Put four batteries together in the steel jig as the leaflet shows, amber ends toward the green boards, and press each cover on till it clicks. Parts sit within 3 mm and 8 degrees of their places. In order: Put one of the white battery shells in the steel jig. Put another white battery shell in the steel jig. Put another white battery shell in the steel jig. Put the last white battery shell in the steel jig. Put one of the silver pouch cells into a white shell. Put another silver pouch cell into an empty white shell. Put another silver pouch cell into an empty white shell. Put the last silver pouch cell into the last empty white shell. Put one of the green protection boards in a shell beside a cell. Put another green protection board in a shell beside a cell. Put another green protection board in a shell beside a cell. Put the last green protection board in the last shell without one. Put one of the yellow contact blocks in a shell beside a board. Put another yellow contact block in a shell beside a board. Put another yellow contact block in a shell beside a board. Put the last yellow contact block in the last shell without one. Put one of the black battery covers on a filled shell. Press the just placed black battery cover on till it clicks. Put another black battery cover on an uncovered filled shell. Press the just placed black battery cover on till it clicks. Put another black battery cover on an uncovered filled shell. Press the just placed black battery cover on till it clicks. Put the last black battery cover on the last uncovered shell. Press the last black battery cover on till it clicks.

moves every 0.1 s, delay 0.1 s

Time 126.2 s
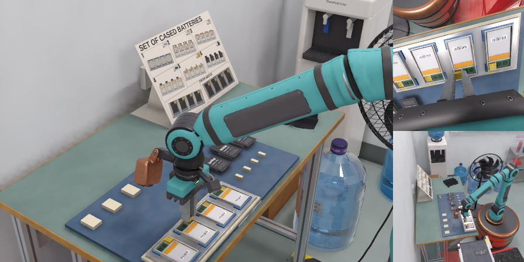C532 R497707477500600500444500417015

R499507500
R499506500
R499504499
hold
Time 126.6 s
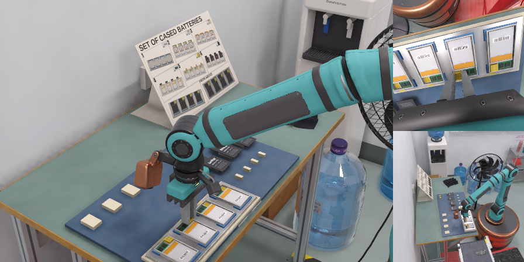C532 R497709477500600500445500417015

hold
R499501500
hold
R499501500500500500510
R499501500500500500507
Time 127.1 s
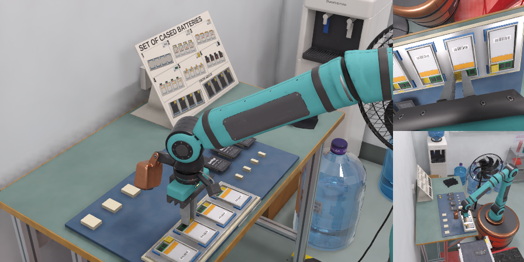C532 R497709477500600500444500417018

hold
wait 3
R499497499
R499493502500501500500
R501488516500505500500
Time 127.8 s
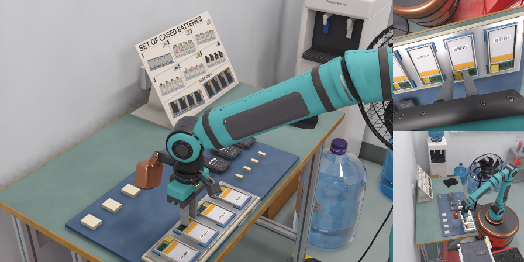C532 R497708477500600500444499417022

R502487533500509500500
R504490551500513500500
R504495561500515500500
R505498567500516499500
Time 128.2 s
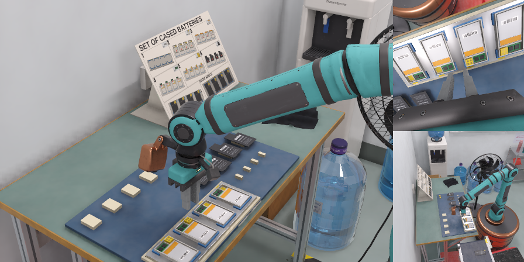C532 R499704492499600499434499425022

R505500568501517499500
R505501569501517499500
R505501569501517500500
R505501570501517500500
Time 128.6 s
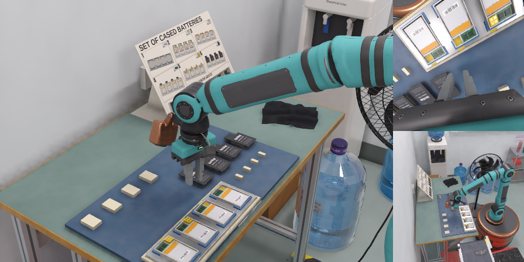C532 R501704516499600499420499440022

R506501569501517499500
R505500569501516499500
R505500569501516499500
R505501569501516500500
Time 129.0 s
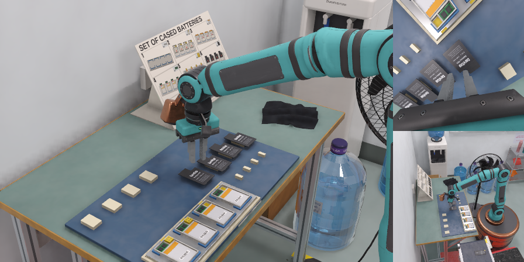C532 R503704540500600498409499457022

R506501569501517500500
R506501569501517500500
R506500569501517499500
R505500569501517499500
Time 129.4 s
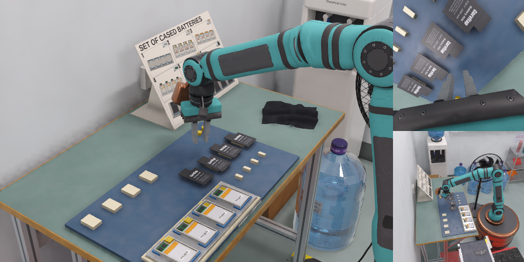C532 R506704564499600499403499477022

R505501568501516499500
R505503563501515500500
R505504555501513500500
R503506539501510500500
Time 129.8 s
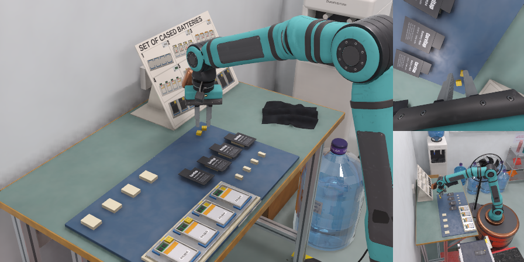C532 R508705586499600499400499495022

R501508523501506500500
R501506510
hold
R500500500
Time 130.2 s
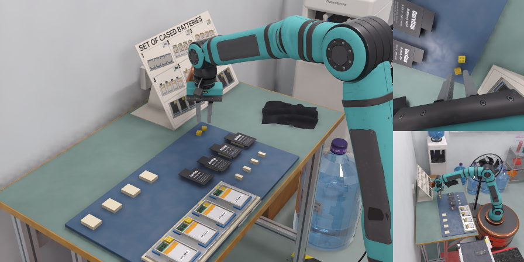C532 R508707593499600499400499501022

hold
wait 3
R501498498
hold
hold
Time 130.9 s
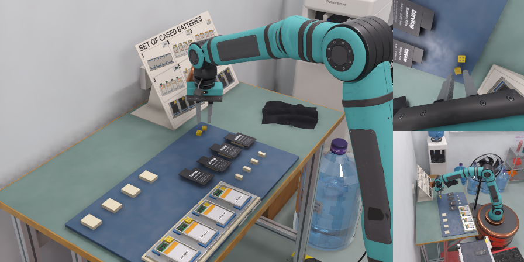C532 R508707592499600499400499501022

hold
hold
R500505499
R500510499
R500514499
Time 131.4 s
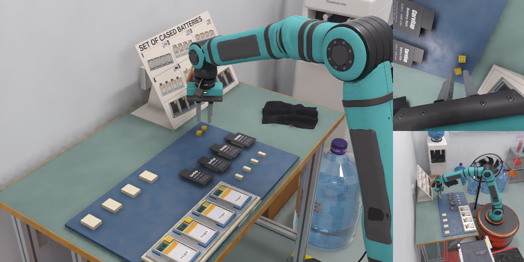C532 R508709592499600499400499501022

R500513499
R500509499
R500506499
hold
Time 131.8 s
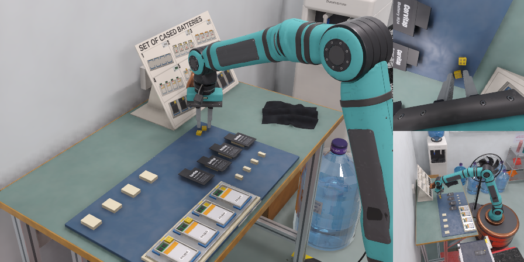C532 R508713592499600499400499501022

hold
hold
R501499499500500500490
hold
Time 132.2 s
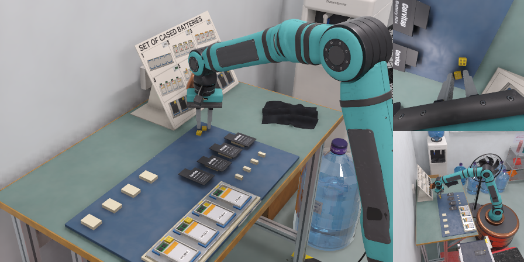C532 R508713592499600499400499501015

hold
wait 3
R500496498
R500491498
R500480493501498500500
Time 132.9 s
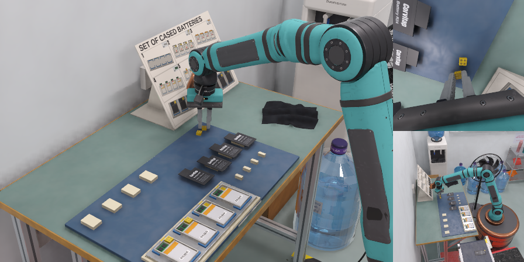C532 R508712592499600499400499501015

R500472485501494500500
R500473466501489500500
R501481448500484500500
R501490435500482500500
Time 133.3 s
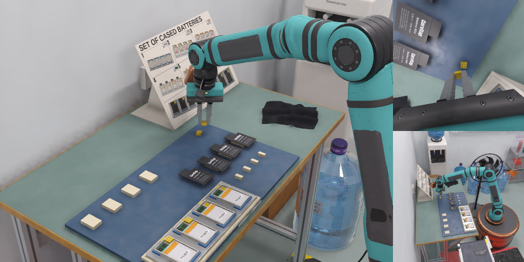C532 R508704583499600500401499490015

R501495430500481500500
R502498429499481500500
R502499429499481500500
R501500429499480500500
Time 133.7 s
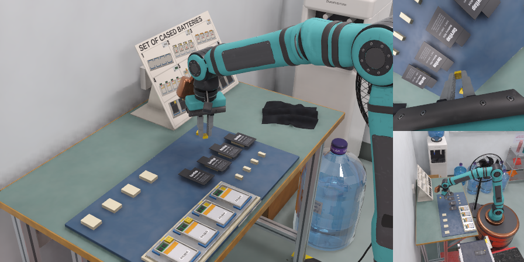C532 R509703559500600500406500467015

R500500429500480500500
R500500429500481500500
R501500429500481500500
R501500430499481500500
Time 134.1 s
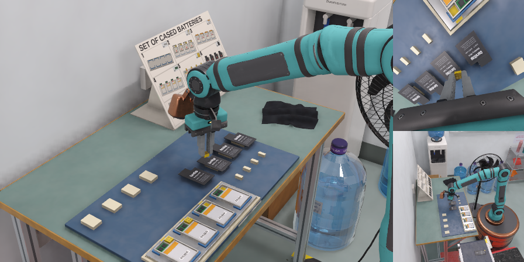C532 R509703534500600501416500446015

R501500430499481500500
R500500430499481500500
R500501430499481500500
R500502435499482500500
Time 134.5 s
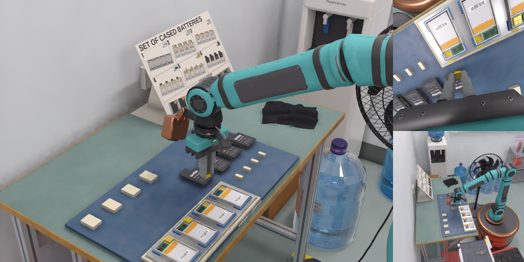C532 R509703510500600500431500428015

R500503443499484500500
R499505460499489500500
R499508476499494500500
R498508490
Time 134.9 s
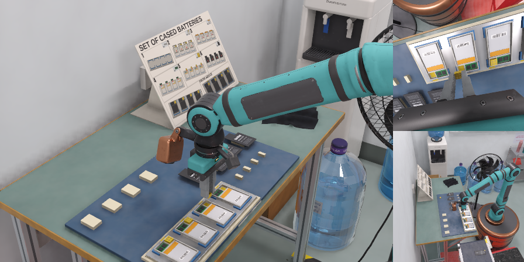C532 R509704494500600500443500418015

R499507496499499500500
hold
hold
hold
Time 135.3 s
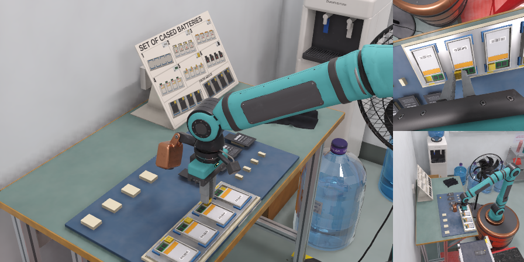C532 R509706493500600499444499417015

hold
hold
R498501501
R498502501
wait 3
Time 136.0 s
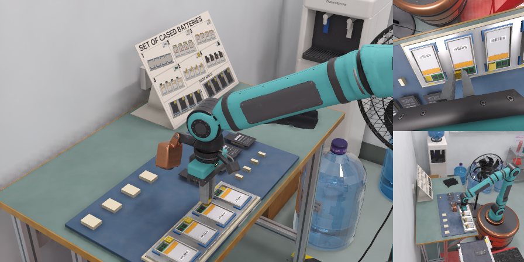C532 R509706493500600499444499417015

R498501500
R498502500
R498504500
R499506500
R499507499
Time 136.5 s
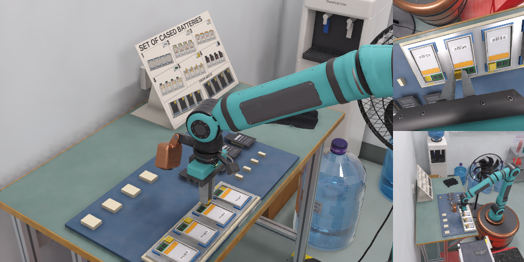C532 R509707494500600499444499417015

R499507499
R499505499
R499503500
hold
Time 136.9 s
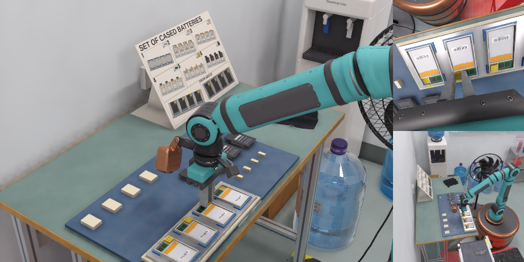C532 R509709493500600499444499417015

hold
R499500500500500500508
hold
hold
hold
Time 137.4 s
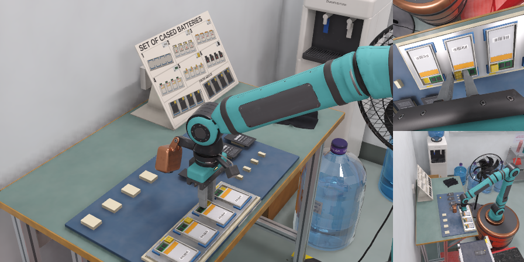C532 R509709494500600499444499417023

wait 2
R499497499
R499493502
R498489516500498500500
R497488533500496500500
R496491551500495500500
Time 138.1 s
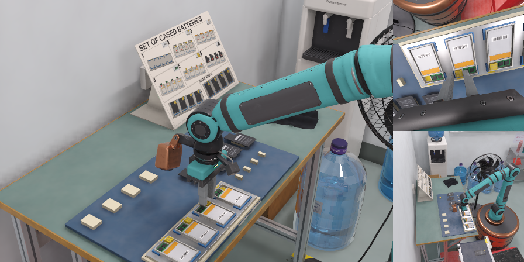C532 R508706496500600499445499417023

R496495561501494500500
R496499567501493499500
R495500569501493499500
R495501570500493499500
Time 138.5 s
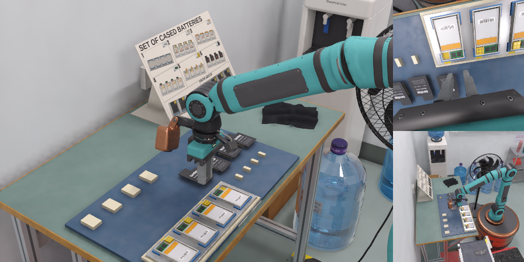C532 R507704517500600499451499413023

R495501569501493500500
R496501569501493500500
R496501569501493500500
R495500569501493500500
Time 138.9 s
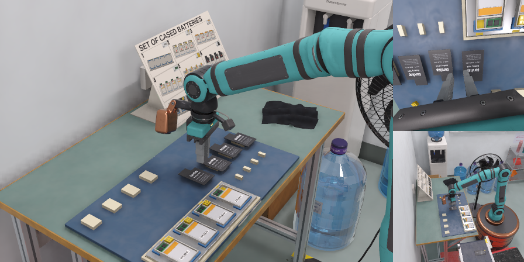C532 R506704541500600499459499409023

R495500569501492500500
R495500569501493500500
R496501568501493500500
R496503563501494499500
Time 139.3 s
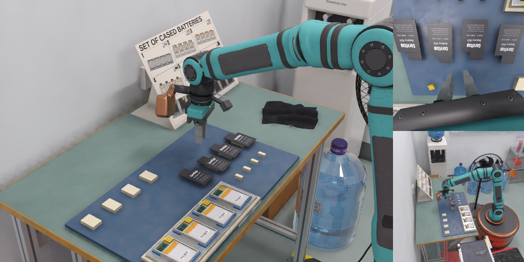C532 R505704566500600499467499406023

R497505554501494499500
R498507538
R499508523501497500500
R499505510
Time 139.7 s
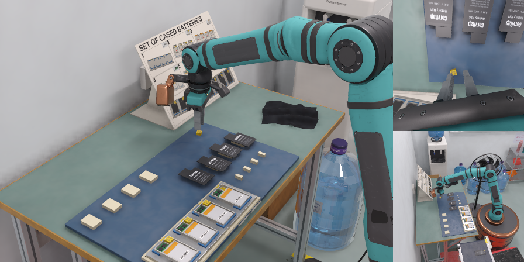C532 R504706584500600499473499404023

hold
hold
hold
hold
hold
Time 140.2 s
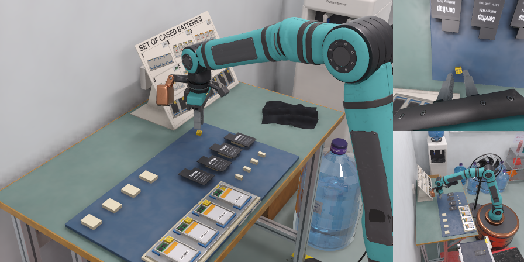C532 R504707585500600500474500404023

R501499498
hold
R501498498
hold
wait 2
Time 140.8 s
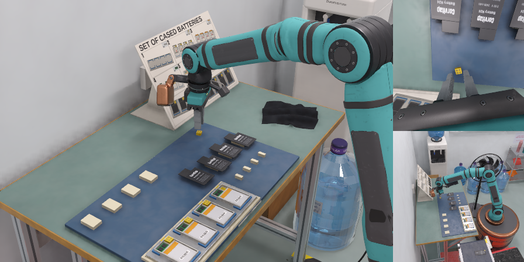C532 R504707585500600500474500404023

R501505499
R501511499500501500500
R501514499
R500513499
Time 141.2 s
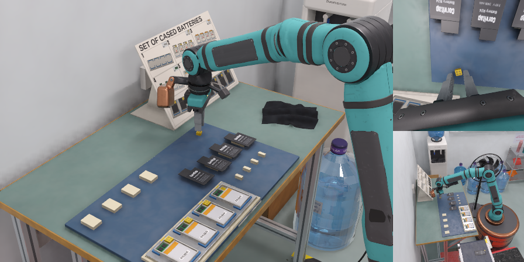C532 R504710585500600500473500404023

R500509499
R500506499
R500503499
hold
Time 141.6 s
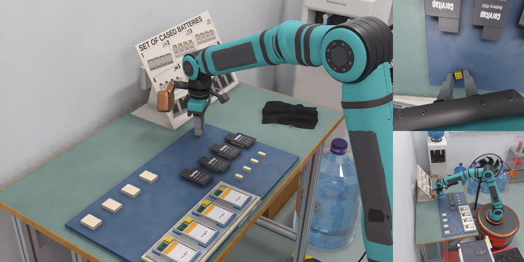C532 R504713585500600500473500404023

hold
hold
R500499499500500500489
hold
hold
